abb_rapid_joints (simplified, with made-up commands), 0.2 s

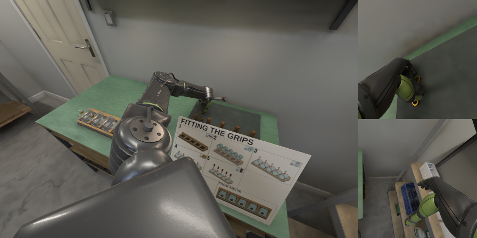R joints 124 40 -81 88 -93 97 -132, 506 -189 505, 0 0 -100, 100 0 0, 96, tips 15 -12 123, 21 106 124, 4 106 125, -13 107 122, -28 104 102. L joints 65 66 -95 62 52 -43 77, 502 621 6, 1 0 -100, -58 -81 -1, 17, tips 17 -25 106, 17 -69 107, 6 -43 74, -10 -40 66, -21 -40 59. Torso joints 445. Base. Head 66 46. Camera 56 75 615, 28 63 -72, 91 -41 0
T_ROB_R: MoveAbsJ [123.6,40.0,-81.0,88.1,-92.8,96.7,-132.2], v10, fine, tool0;
T_ROB_R: g_MoveTo 96.0;
T_ROB_R: Set_thumb [14.9,-12.0,123.1];
T_ROB_R: Set_index [21.1,105.7,124.2];
T_ROB_R: Set_middle [3.9,106.3,125.3];
T_ROB_R: Set_ring [-12.5,106.7,121.6];
T_ROB_R: Set_little [-28.1,104.4,102.2];
T_ROB_L: MoveAbsJ [65.2,66.5,-94.5,62.4,51.7,-43.1,77.0], v10, fine, tool0;
T_ROB_L: g_MoveTo 16.7;
T_ROB_L: Set_thumb [16.9,-24.6,106.4];
T_ROB_L: Set_index [17.3,-69.1,107.3];
T_ROB_L: Set_middle [6.4,-43.4,74.1];
T_ROB_L: Set_ring [-10.0,-39.9,66.0];
T_ROB_L: Set_little [-21.2,-39.5,59.1];
Set_torso [445.4];
Set_base [0.0,0.0,0.0];
Set_head [66.0,46.0];

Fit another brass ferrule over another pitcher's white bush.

T_ROB_R: MoveAbsJ [123.6,39.9,-81.0,88.0,-92.8,96.7,-132.2], v10, fine, tool0;
T_ROB_L: MoveAbsJ [65.1,66.3,-94.5,62.2,51.8,-43.1,76.9], v10, fine, tool0;
T_ROB_L: g_MoveTo 17.0;
T_ROB_L: Set_thumb [16.9,-24.7,106.5];
T_ROB_L: Set_index [16.8,-69.3,107.9];
T_ROB_L: Set_middle [6.4,-43.5,74.2];
T_ROB_L: Set_ring [-10.1,-40.2,65.5];
T_ROB_L: Set_little [-21.6,-39.6,58.6];
Set_base [0.1,0.0,0.0];
Set_head [65.9,46.0];
